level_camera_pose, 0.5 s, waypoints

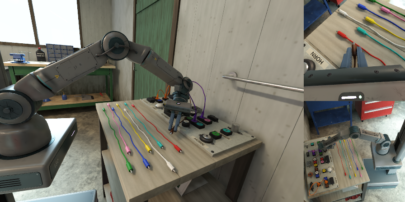R 106 277 497, -26 68 -69, -93 1 36, 12. Base. Camera 318, 2 31 95, 100 -7 0
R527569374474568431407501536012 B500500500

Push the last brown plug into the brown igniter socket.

R522552396483587453410506544000
